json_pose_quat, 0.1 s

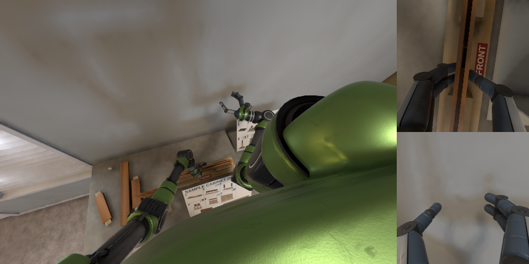R 511 -462 468, 97 20 15, 19 -97 12, 78, tips 0 -49 146, 12 47 146, -12 47 147. L 319 -173 79, 1 -35 -94, -98 19 -8, 12, tips 0 14 143, 12 -15 146, -12 -15 146. Base. Camera 92 -35 1047, 45 -25 -86, -48 -88 0
{"right": {"position": [0.511, -0.462, 0.468], "rotation": [0.031, -0.644, -0.107, -0.757], "gripper": 0.078, "thumb": [0.000, -0.049, 0.146], "index": [0.012, 0.047, 0.146], "middle": [-0.012, 0.047, 0.147]}, "left": {"position": [0.319, -0.173, 0.079], "rotation": [0.107, 0.622, -0.762, 0.142], "gripper": 0.012, "thumb": [0.000, 0.014, 0.143], "index": [0.012, -0.015, 0.146], "middle": [-0.012, -0.015, 0.146]}, "base": [0.000, 0.000, 0.000]}

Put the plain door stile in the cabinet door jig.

{"right": {"position": [0.512, -0.463, 0.468], "thumb": [0.000, -0.048, 0.146], "index": [0.012, 0.048, 0.147]}, "left": {"position": [0.319, -0.173, 0.074], "rotation": [0.108, 0.622, -0.762, 0.143], "gripper": 0.000, "thumb": [0.000, -0.012, 0.129], "index": [0.012, 0.011, 0.133], "middle": [-0.012, 0.011, 0.133]}}
